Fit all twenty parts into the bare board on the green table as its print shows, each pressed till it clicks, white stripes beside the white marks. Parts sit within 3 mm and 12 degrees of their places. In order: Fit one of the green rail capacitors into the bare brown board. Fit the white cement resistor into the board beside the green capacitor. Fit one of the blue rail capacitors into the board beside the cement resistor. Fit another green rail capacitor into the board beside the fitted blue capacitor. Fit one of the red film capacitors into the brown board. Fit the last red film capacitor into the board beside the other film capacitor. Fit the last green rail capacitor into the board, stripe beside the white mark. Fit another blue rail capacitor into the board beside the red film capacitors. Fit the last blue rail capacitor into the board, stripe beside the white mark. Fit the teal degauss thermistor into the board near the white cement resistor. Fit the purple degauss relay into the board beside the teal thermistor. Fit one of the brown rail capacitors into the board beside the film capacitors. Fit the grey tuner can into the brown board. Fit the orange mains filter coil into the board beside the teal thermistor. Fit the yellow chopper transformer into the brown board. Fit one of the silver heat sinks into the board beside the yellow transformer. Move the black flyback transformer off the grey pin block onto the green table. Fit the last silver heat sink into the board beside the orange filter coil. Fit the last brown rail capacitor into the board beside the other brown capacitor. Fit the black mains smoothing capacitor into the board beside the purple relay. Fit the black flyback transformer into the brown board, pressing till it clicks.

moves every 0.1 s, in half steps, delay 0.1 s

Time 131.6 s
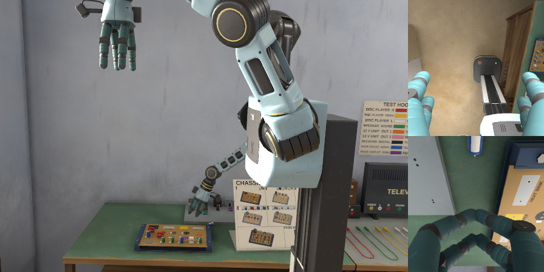C509 R490655628460591500502501400000t519495627i519505627m481506627r481495627e569555611 L452491444500600500496500600112t519566631i519434631m481434631r481566631e518468421

R435486384t500497504i500505504m500504504r500497504e486546480
R453490415i500504504m500503504
Rt499499503i500502503m500502503r500499503
Rt499503501i500499502m500498501r500503501
Rt500504500i500497501m500496500
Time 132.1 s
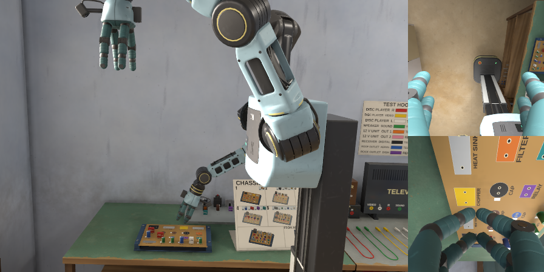C509 R479653608459591500502501400000t519492631i519508630m481508631r481493631e567562608 L452491444500600500496500600112t519566631i519434631m481434631r481566631e518468421

Rt500503499i500497499m500496499r500504499
R501498498t500512494i500482491m500482491r500518491
Ri500483491
Rt500504498i500494497m500494497r500507497
Rt500502499i500496498m500496498r500504498
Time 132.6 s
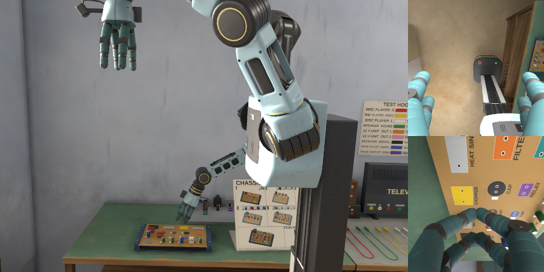C509 R479653607459591499502500400000t518495631i519506631m481506631r481495631e567562608 L452491444500600500496500600112t519566631i519434631m481434631r481566631e518468421

Ri500496498
Rt500502499i500496498
Rm500496498
hold
hold
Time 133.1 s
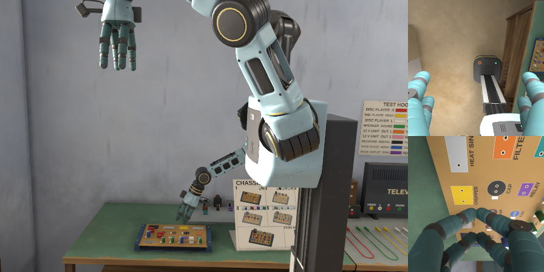C509 R479653607459591499503500400000t518494631i519507631m481507631r481495631e566562608 L452491444500600500496500600112t519566631i519434631m481434631r481566631e518468421

Rr500504498
hold
Rt500502499
hold
Rm500496498
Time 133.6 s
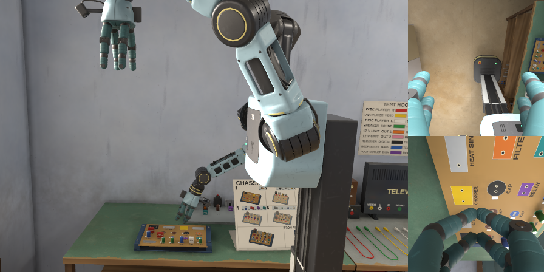C509 R479653607459591499503500400000t518494631i519507631m481507631r481495631e566562608 L452491444500600500496500600112t519566631i519434631m481434631r481566631e518468421

hold
hold
Ri500497498
hold
Rt500502499
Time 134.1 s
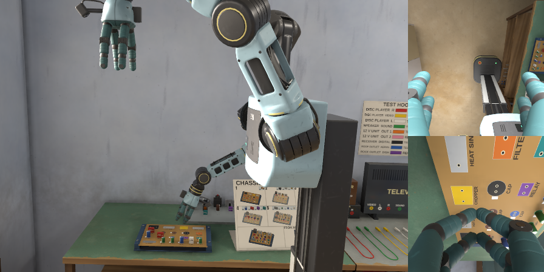C509 R479653607459591499503500400000t518494631i519507631m481507631r481495631e567562608 L452491444500600500496500600112t519566631i519434631m481434631r481566631e518468421

Rr500503498
hold
Rm500497498
R507494504t500499500i500499499m500500499r500500499
R512488512t500488501i500510501m500510501r500489501
R518488525500496496500t500479501i500519501m500520501r500479501
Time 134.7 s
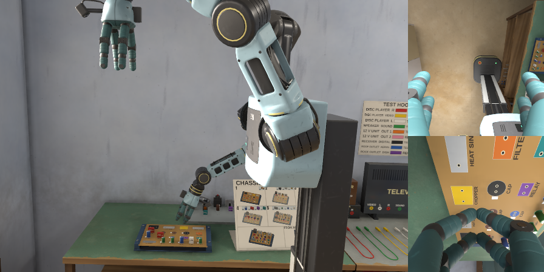C509 R479653608459591499503500400000t518494631i519508630m481508630r481494631e567562608 L452491444500600500496500600112t519566631i519434631m481434631r481566631e518468421

R522490537500492488500t500479500i500521501m500521501r500478500
R528496550501486479500i500514500
R534500560502482473500m500507500
R538504565503480472500t500499500m500502500r500498500
R537508562503482472500
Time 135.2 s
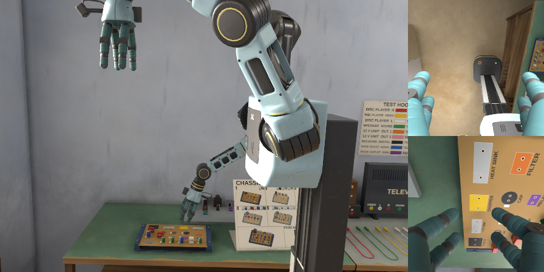C509 R483651615467594497509500400041t518471631i519528631m481529631r481471631e564555613 L452491444500600500496500600112t519566631i519434631m481434631r481566631e518468421

R532506555504484474500
R525504543503488479500
R520502529504490486500t500501500i500499500m500499500r500501500
hold
hold
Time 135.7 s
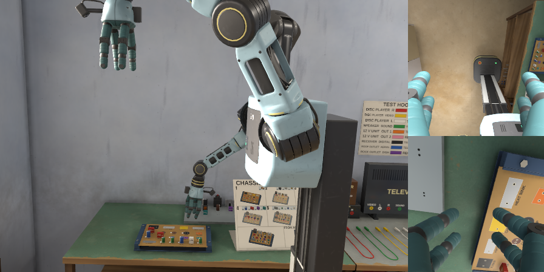C509 R489653626484599497520500402041t518471631i519529631m481529631r481471631e557551616 L452491444500600500496500600112t519566631i519434631m481434631r481566631e518468421

hold
hold
R511494509
R523492521
R543496538500496504500
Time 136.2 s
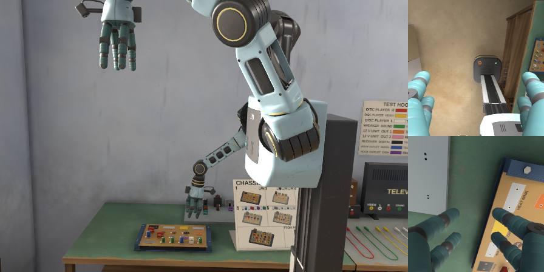C509 R490653628485599497521500402040t518472631i519528631m481528631r481472631e557550616 L452491444500600500496500600112t519566631i519434631m481434631r481566631e518468421

R560502552498492508500
R577512570497488512500
R589520582498486515500
R592522584497486517500
R586522578498486515500
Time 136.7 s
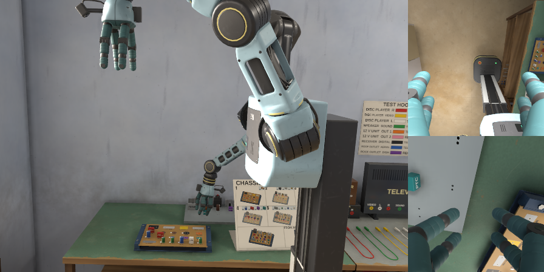C509 R503655640479598494527500404040t518472631i519528631m481528631r481472631e565552614 L453491444500600500496500600112t519566631i519434631m481434631r481566631e518468421

R571518564497488512500
R555514548499492509500
R535508528
R518502513501498503500
hold
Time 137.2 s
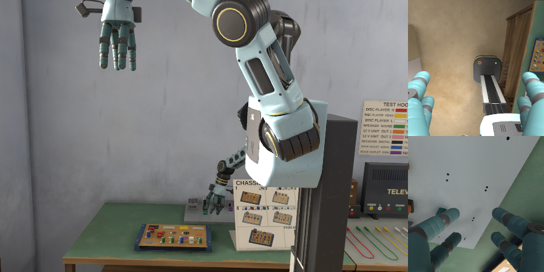C509 R515658652472596490533500406040t518472631i519528631m481528631r481472631e568559609 L452491444500600500496500600112t519566631i519434631m481434631r481566631e518468421

hold
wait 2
R494486499
R485472498501502503500
R468460499500510504500
R450454498497520510500
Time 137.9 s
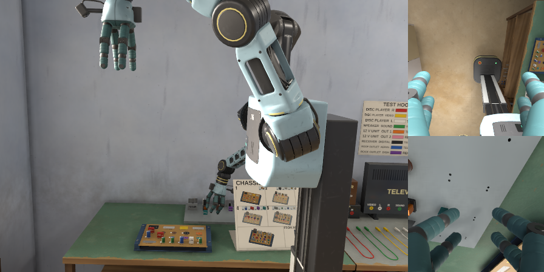C509 R514657652472595490533500406040t518472631i519528631m481528631r481472631e568559609 L452491444500600500496500600112t519566631i519434631m481434631r481566631e518468421

R425450497496530514500e501496503
R406448497496536519500e496502500
R391448495498540520500
R384450491498542522500
R382452487500544523500
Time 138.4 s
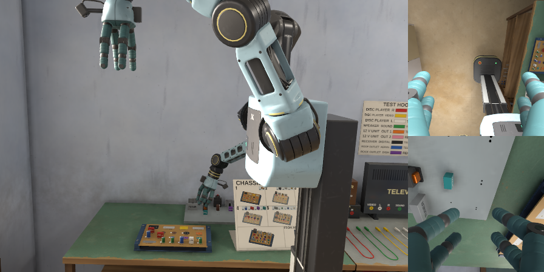C509 R501648652463593494517500402040t518472631i519528631m481528631r481472631e568557610 L452491444500600500496500600112t519566631i519434631m481434631r481566631e518468421

R381454480500544523500
R383456474503544523500
R382458466503544523500
R387462455504544524500
R391464444504544524500
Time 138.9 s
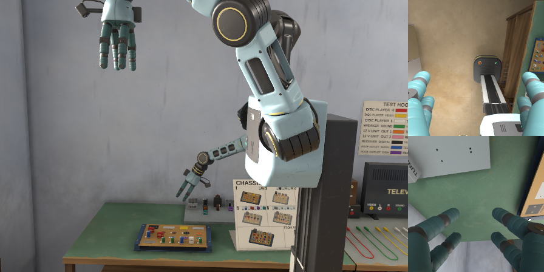C509 R474638648450586509484501401040t518472631i519528631m481528631r481472631e563556613 L452491444500600500496500600112t519566631i519434631m481434631r481566631e518468421

R397466431507544523500
R407468418508546521500
R421472403510546522500
R438476390513546522500
R460484377513546522500
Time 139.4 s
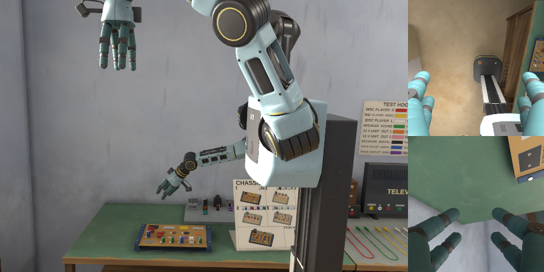C509 R454633634444577529455501411040t518472631i519528631m481528631r481472631e558568606 L452491444500600500496500600112t519566631i519434631m481434631r481566631e518468421

R480492371515546521500
R503500367516546519500
R521508368517544518500
R536516370518544516500
R548524375520544514500
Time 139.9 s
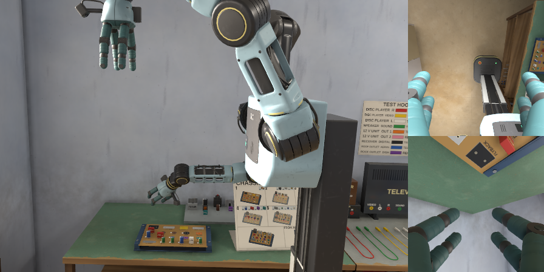C509 R451632610447566554429500430040t518472631i519528631m481528631r481472631e556588583 L452491444500600500496500600112t519566631i519434631m481434631r481566631e518468421

R556532377520544514500
R561538380519546511500
R562546386519544511500
R562552390520544510500
R562562397521544508500
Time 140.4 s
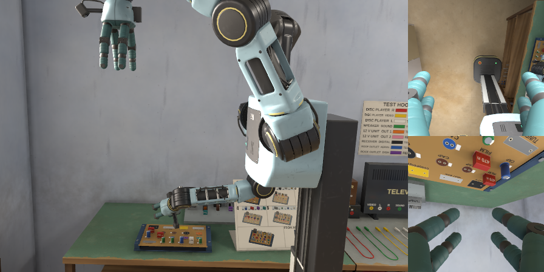C509 R461637588461555573412500453040t518472631i519528631m481528631r481472631e557595559 L452491444500600500496500600112t519566631i519434631m481434631r481566631e518468421

R560568405522544506500e444504422
R553572420520540505500e433500434
R545572434519536504500e422496444
R533564452513528501500e420494459
R525554466509522501500e425492473
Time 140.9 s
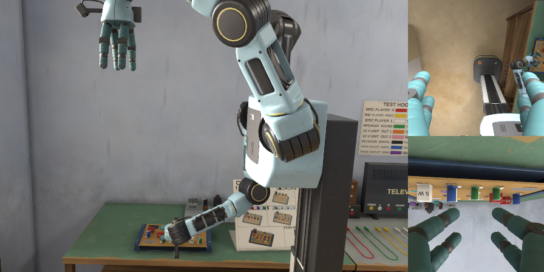C509 R474652568484540590401500483040t518472631i519528631m481528631r481472631e547596543 L452491444500600500496500600112t519566631i519434631m481434631r481566631e518468421

R516534482504514500500e447494487
hold
hold
hold
hold
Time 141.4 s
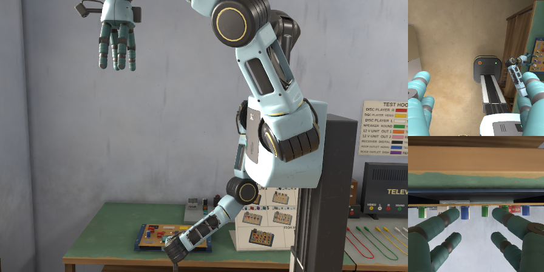C509 R477659563493536593400500493040t518472631i519528631m481528631r481472631e537594539 L452491444500600500496500600112t519566631i519434631m481434631r481566631e518468421

hold
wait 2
R502500504
hold
R502500504
hold
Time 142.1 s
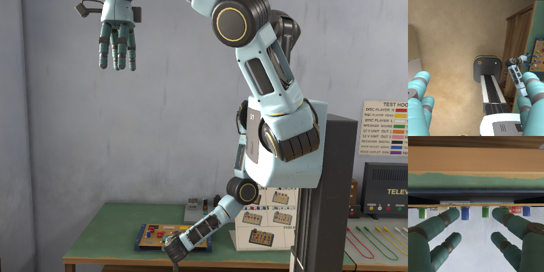C509 R477659564494536593400500493040t518472631i519528631m481528631r481472631e537594540 L452491444500600500496500600112t519566631i519434631m481434631r481566631e518468421

hold
R502486501
R502468501
R502442504500502500500
R504422509500506500500
